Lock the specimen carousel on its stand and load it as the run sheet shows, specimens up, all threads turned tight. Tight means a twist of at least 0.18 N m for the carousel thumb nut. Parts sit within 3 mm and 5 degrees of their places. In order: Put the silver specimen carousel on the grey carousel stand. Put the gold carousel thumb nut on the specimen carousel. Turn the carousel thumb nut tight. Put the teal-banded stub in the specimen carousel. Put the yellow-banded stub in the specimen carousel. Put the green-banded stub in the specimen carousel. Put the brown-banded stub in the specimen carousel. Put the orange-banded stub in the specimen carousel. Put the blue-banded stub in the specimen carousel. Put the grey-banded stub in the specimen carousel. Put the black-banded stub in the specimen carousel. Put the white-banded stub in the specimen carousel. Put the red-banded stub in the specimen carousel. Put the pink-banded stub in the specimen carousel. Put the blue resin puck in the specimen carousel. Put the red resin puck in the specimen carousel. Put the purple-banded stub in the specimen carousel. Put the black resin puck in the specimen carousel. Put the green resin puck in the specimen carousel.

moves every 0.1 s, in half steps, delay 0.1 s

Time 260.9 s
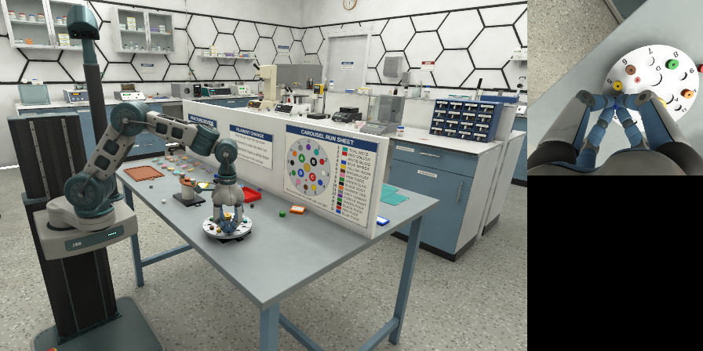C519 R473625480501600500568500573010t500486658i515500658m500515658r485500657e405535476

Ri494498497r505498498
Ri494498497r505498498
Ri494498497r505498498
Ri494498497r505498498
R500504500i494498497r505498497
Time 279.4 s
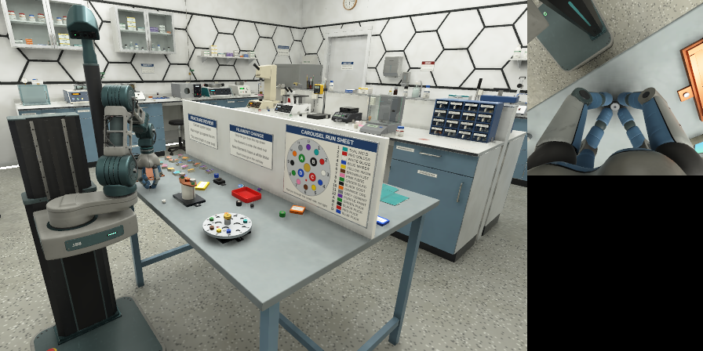C519 R366634597500600500558500581020t500481658i519500658m500520657r480500657e369528538

Rt500502500i495500500m500499500r505500500
Rt500503498i496500498m500496498r504500498
Rt500506496i492500495m500491495r508500495
Rt500507496i491500494m500490495r509500494
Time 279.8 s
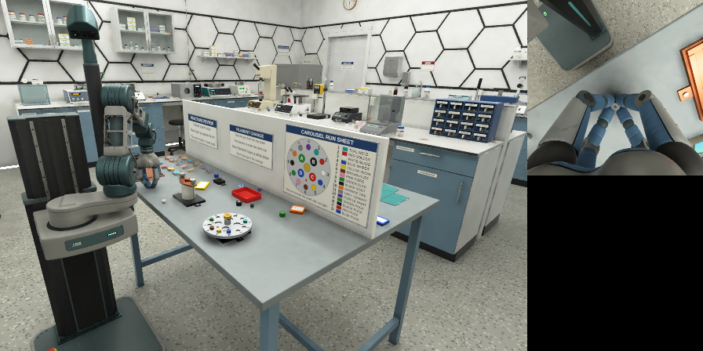C519 R366634597500600500558500581013t500485658i515500659m500517658r484500658e369528538

hold
hold
R500494500
R502484500
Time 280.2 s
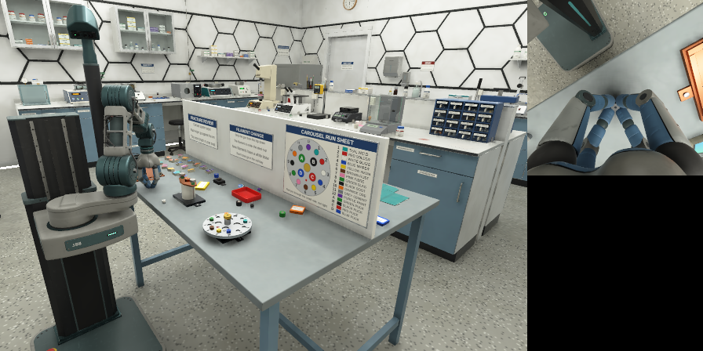C519 R366634597500600500558500581010t500486657i515500657m500516657r485500657e369528538

R505462495
R513438490
R534416472500502500500
R559404454500504500500
